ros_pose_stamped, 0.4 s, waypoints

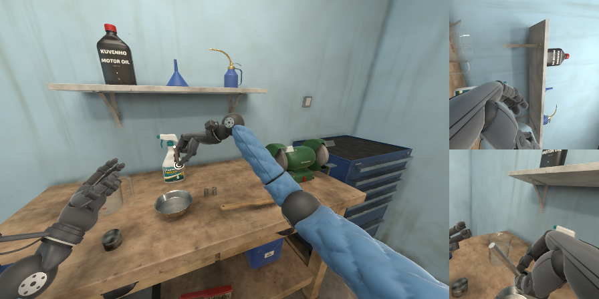R 680 -50 1120, -4 56 -83, 85 46 26, 0, tips 15 35 123, 24 53 124, 6 45 63, -14 42 56. L 592 113 1148, 16 -78 61, -98 -18 2, 59, tips 17 -9 124, 27 -85 125, 6 -85 124, -13 -40 67. Head -20 19. Camera 176 -32 1324, 89 -32 -33, -34 -94 0
right_pose: {position: {x: 0.6804, y: -0.0503, z: 1.1198}, orientation: {x: -0.460, y: -0.838, z: -0.245, w: 0.160}}
right_gripper: {position: 0.0000}
right_thumb: {thumb_x: 0.0155, thumb_y: 0.0348, thumb_z: 0.1229}
right_index: {index_x: 0.0240, index_y: 0.0525, index_z: 0.1241}
right_middle: {middle_x: 0.0056, middle_y: 0.0454, middle_z: 0.0631}
right_ring: {ring_x: -0.0135, ring_y: 0.0424, ring_z: 0.0565}
left_pose: {position: {x: 0.5922, y: 0.1135, z: 1.1482}, orientation: {x: 0.347, y: -0.276, z: 0.686, w: 0.577}}
left_gripper: {position: 0.0592}
left_thumb: {thumb_x: 0.0166, thumb_y: -0.0088, thumb_z: 0.1235}
left_index: {index_x: 0.0270, index_y: -0.0846, index_z: 0.1245}
left_middle: {middle_x: 0.0056, middle_y: -0.0846, middle_z: 0.1242}
left_ring: {ring_x: -0.0131, ring_y: -0.0398, ring_z: 0.0670}
head: {pan: -0.349, tilt: 0.330}

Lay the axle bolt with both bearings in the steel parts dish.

right_pose: {position: {x: 0.7123, y: -0.0360, z: 1.0760}, orientation: {x: -0.452, y: -0.883, z: -0.126, w: 0.009}}
right_gripper: {position: 0.0004}
right_thumb: {thumb_x: 0.0199, thumb_y: 0.0509, thumb_z: 0.1172}
right_index: {index_x: 0.0230, index_y: 0.0365, index_z: 0.1162}
right_middle: {middle_x: 0.0056, middle_y: 0.0454, middle_z: 0.0630}
right_ring: {ring_x: -0.0134, ring_y: 0.0424, ring_z: 0.0564}
left_pose: {position: {x: 0.5878, y: 0.1299, z: 1.1497}, orientation: {x: 0.367, y: -0.279, z: 0.702, w: 0.542}}
left_gripper: {position: 0.0596}
left_thumb: {thumb_x: 0.0167, thumb_y: -0.0086, thumb_z: 0.1235}
left_middle: {middle_x: 0.0056, middle_y: -0.0847, middle_z: 0.1242}
left_ring: {ring_x: -0.0131, ring_y: -0.0398, ring_z: 0.0671}
